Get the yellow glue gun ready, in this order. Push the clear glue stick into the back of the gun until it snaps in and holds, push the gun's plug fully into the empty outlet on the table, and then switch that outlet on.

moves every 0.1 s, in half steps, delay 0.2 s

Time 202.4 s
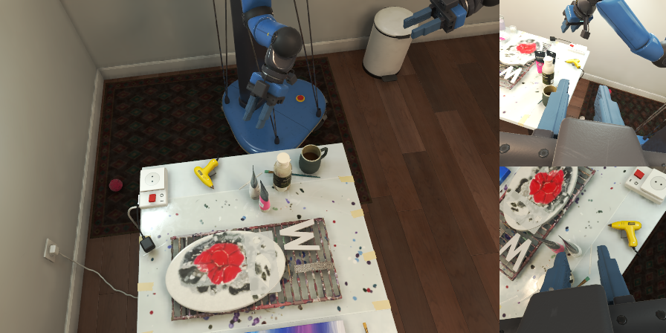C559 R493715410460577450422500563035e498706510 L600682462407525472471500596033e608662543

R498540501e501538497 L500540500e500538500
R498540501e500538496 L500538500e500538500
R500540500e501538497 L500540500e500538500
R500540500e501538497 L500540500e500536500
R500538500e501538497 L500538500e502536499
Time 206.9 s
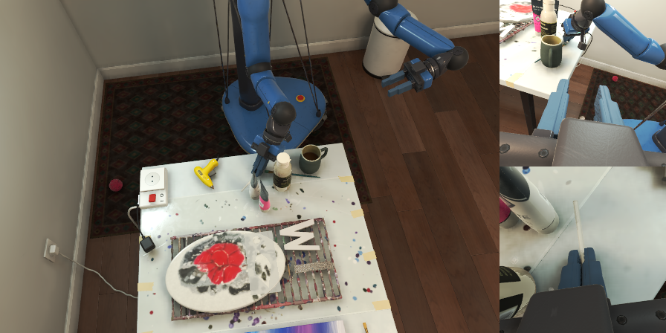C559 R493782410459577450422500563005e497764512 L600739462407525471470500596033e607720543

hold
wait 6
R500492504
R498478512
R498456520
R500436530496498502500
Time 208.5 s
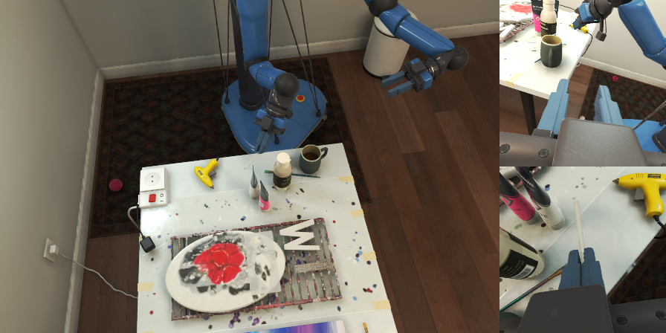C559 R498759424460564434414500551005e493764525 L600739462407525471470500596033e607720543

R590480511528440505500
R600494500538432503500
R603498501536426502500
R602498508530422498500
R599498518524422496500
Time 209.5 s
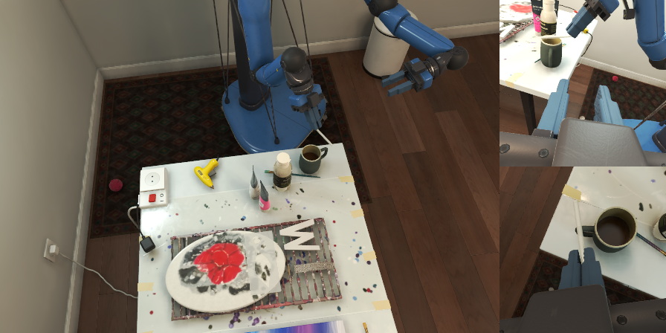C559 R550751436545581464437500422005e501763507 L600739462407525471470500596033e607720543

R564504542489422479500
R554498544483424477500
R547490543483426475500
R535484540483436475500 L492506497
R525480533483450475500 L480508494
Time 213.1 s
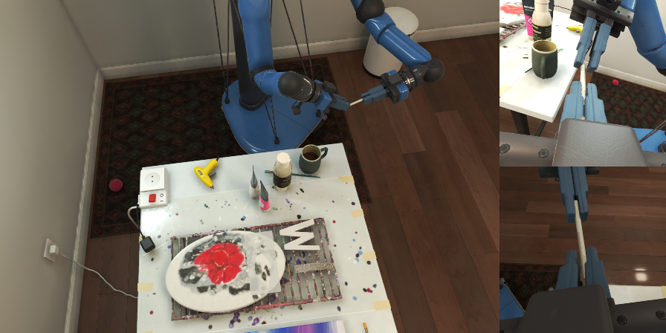C559 R569746452581557510525482405025e500763506 L582745456407524472471500596005e598726542

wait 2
R498502501500500500505
R488496498
R473492494502502499512
R453490481504510505500
R437494464508522509500 L497504499
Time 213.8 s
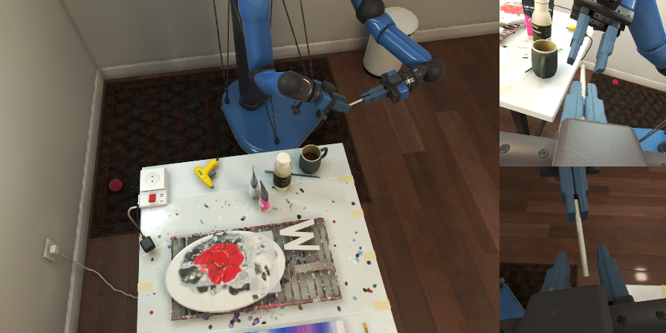C559 R567745452581557510524482405045e500763505 L582745456407524472471500596005e598726542

R434508444516542517500 L489510500498502496500
R434522428522560521500 L480518500497504493500
R430524424524570520500 L462532499495506489500
R424520426523572518500 L448546501494510485500
R416516432521574517500 L438554503490512482500
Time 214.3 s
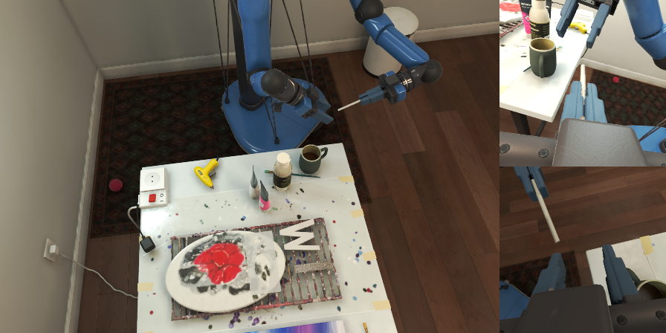C559 R549746438573567490489498401046e497762502 L579747456407527474473502596005e595728542

R409516437519576514500 L434556504489512481500
R404516444516576511500 L436556508489512481500
R400518450515576509500 L438556512489514481500
R394526457511576506500 L438556514489516481500
R390534463509578507500 L440556513487516480500
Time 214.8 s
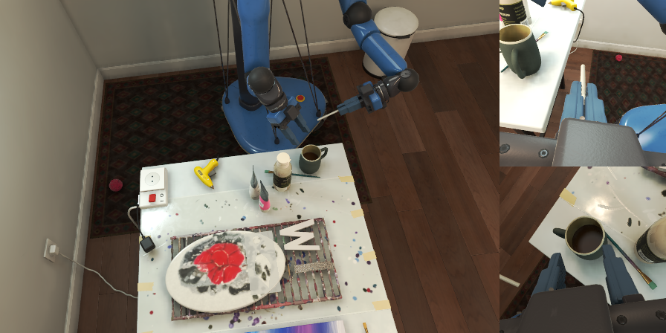C559 R522751420543581459422510438046e495762500 L560763458411542482488516598005e585735543

R384538474507578506500 L442554517488516481500
R379538483505578507500 L447550519488516483500
R372534492501578508500 L461538515492512486500
R370530502498578510500 L475524509494506492500
R367526514495578513500
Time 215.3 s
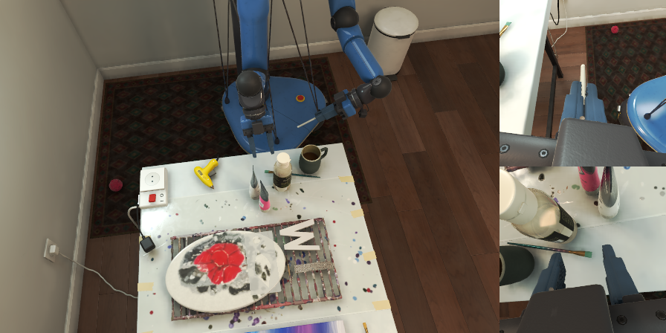C559 R493759414507585447400508500046e493763506 L546776462417554489505527596005e576740546

R369522524493576514500 L498504501499502498500
R388526529493564514500
R413534527492548512500
R451536517495528509500
R483534507
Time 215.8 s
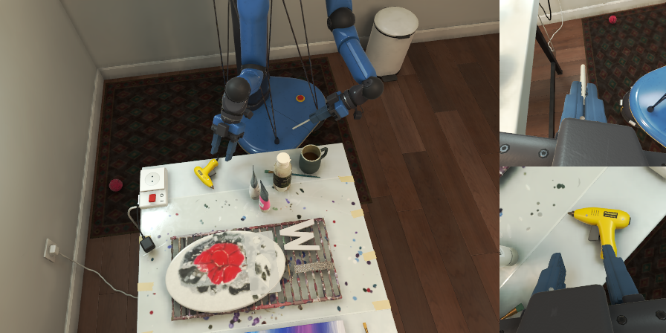C559 R458767420462580453423501564046e493764514 L544778463418557490508529595005e575740546

R498522501 L500502500
hold
hold
hold
R500512500
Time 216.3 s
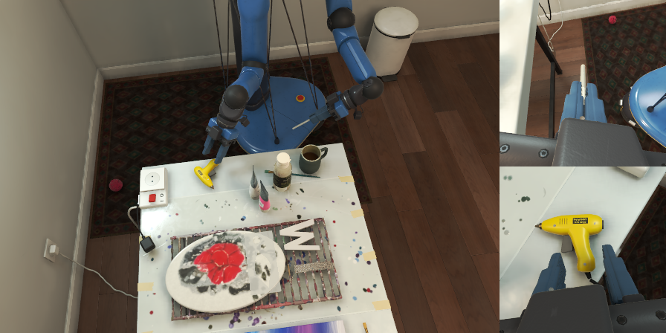C559 R456772420458579455426500567046e493764516 L544778463418556490508529595005e575740546

R500524500
R500536500
R500544500
R500538500
R500526500500500500460
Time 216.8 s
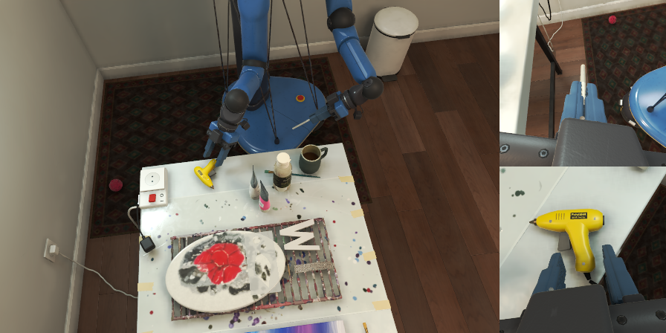C559 R456780420458579455426499567046e494764519 L544778463418556490508529595005e575740546

R500514500500500500460
R500506500500500500460
R500502500500500500460
hold
hold
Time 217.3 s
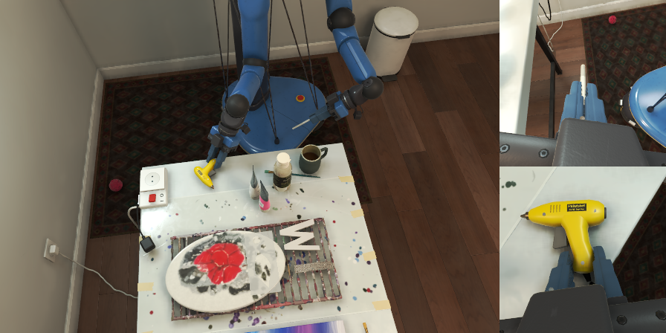C559 R456782420458579455426499567024e494764521 L544778463418556490508529595005e575740546

hold
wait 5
R500500500
R503490501
R503476503499502498500
R508458509496510495500
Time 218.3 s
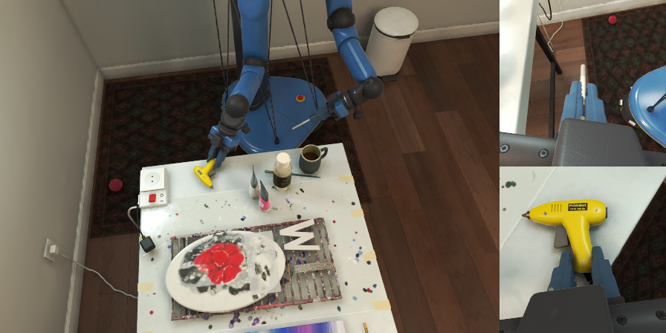C559 R456782420458579455426499567023e494764520 L544778463418556490508529595005e575740546

R514450518496522491500
R516468526493538483500
R514494533490552478500
R515506535488558477500
R515506535488558477500
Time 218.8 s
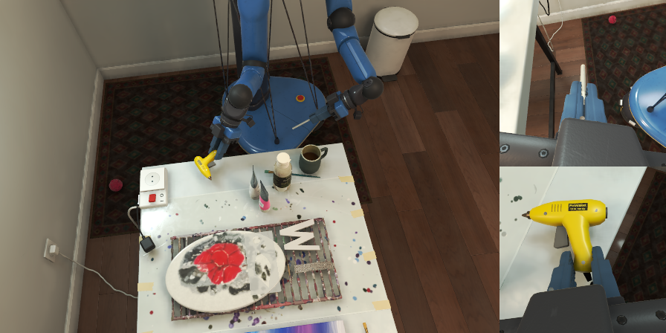C559 R459772426457582462448512585023e494764517 L544778463418556490508529595005e575740546

R515508535487556475500
R517512534486558473500
R519514533486558473500
R520516531486556473500
R523522527486554469500
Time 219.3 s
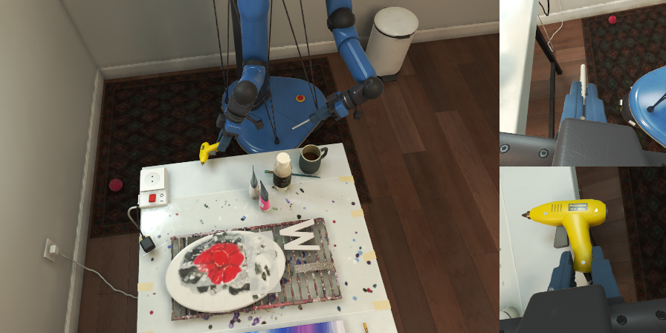C559 R464775435460588475506530595023e494764519 L544778463418556490508529595005e575740546

R525524526488552466500
R529526522490550463500
R535528520491550460500
R538528518494548457500
R543526514495544454500
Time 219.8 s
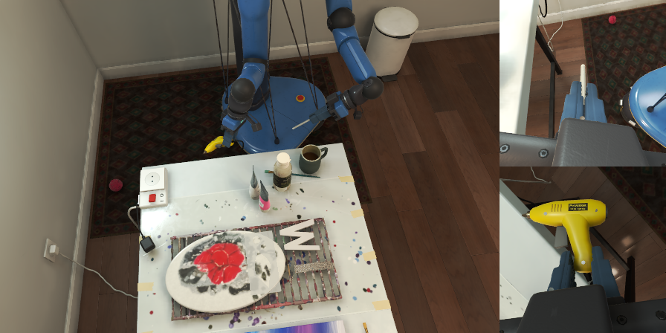C559 R472781442481596481560527575023e495764522 L544778463418556490508529595005e575740546

R550526511498540451500
R556526508501538447500
R561524506506534447500
R566524506510532448500 L498502501
R567528508519528453500 L493508499
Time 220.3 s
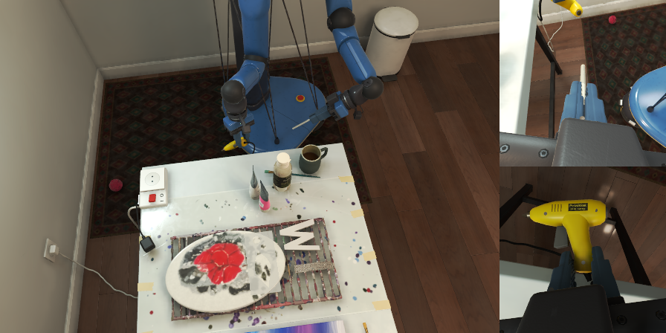C559 R486788445520596481589490545023e496764526 L544778463418556490508529595005e575740546

R563530510523522462500 L484514498
R550524509519514474500 L472520497
R532518508515508485500 L463528494
R515510504508502492500 L458530494
L461528495
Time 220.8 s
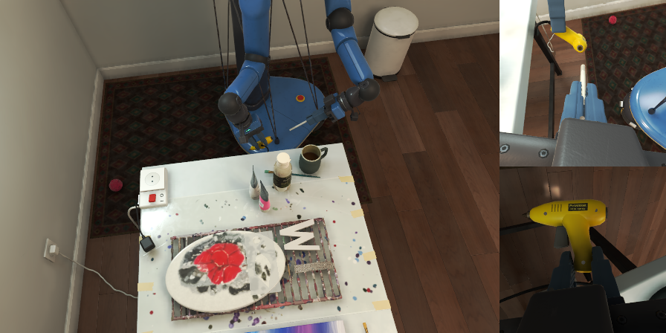C559 R501794447546588490587457524023e496764526 L539781462418556490508529595005e572740546

R500502500500500500500 L470524496
L480516498
L491508500
L497504499
hold
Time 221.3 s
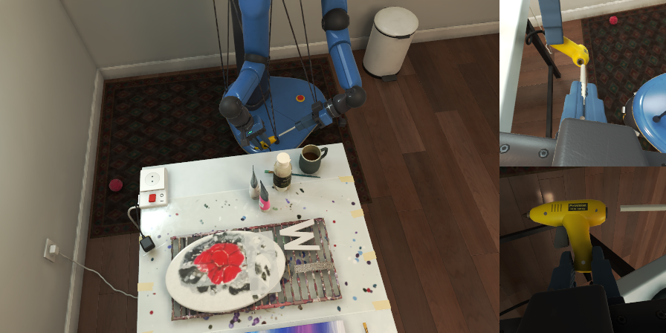C559 R502795447548587491586455522023e496764526 L530787461418556490508529595005e569740545

hold
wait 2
L498502496
L495502493501498502500
L491506493
L489510496
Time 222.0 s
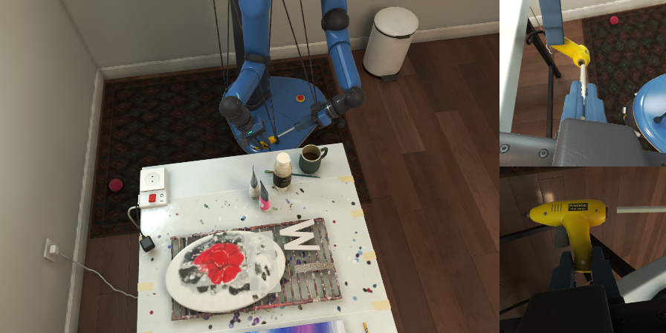C559 R502795447548587491586455523023e496764526 L530787460418556490508529596005e569739544

L493506499
hold
hold
L500504500
L496508502
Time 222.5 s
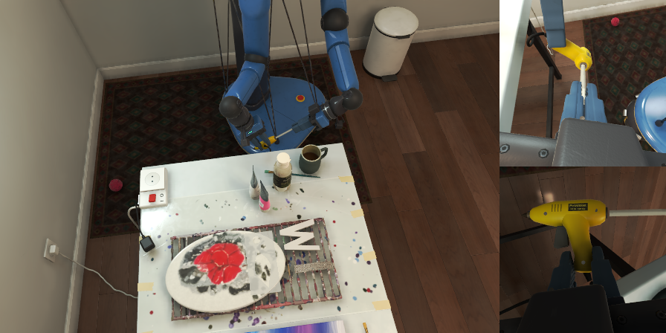C559 R502795447548587491586455523023e496764526 L528788460418556490507528596005e568739544

L491510500
L487512499
L481514497
L477518497
L470522496
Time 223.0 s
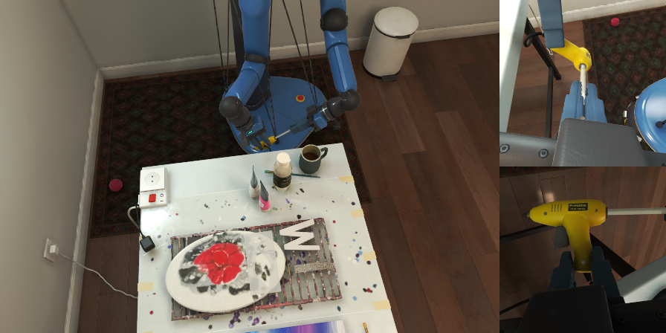C559 R501795447546588491587457523023e496764526 L526790460418556490507528596005e567738543

L463526496
R511496504 L458530499
L455530498
L456528493496498502500
L453530497
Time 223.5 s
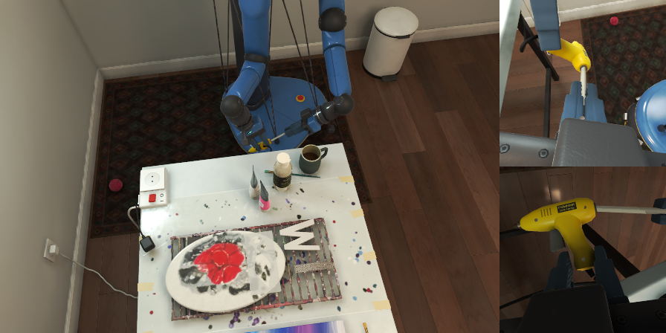C559 R499796446543590489589461524026e496764527 L520794459417555490507528596005e565735540

L449530498
L447528499
L450522500
L455514502
L462506503
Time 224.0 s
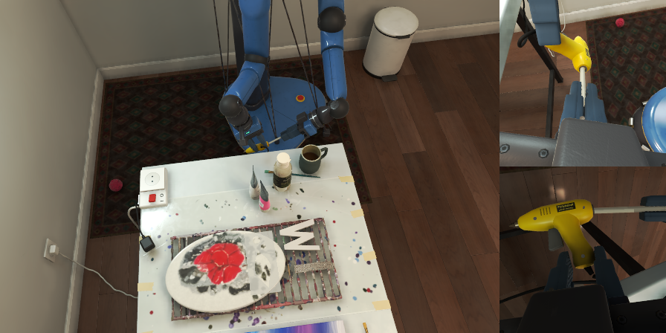C559 R498795445540591489590463524029e496764526 L518798458417555487505530595006e564732537

L469500505
L472496506
L475496507
L474498505
hold
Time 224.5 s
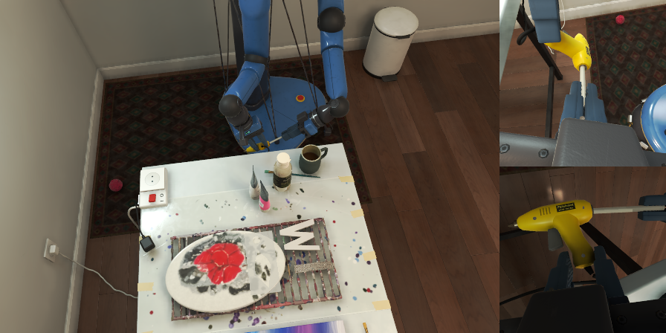C559 R499795446542590490589461523028e496764526 L519797458419557487505529595005e564735540

hold
L477498503
L485492505
L493488505
L502486504
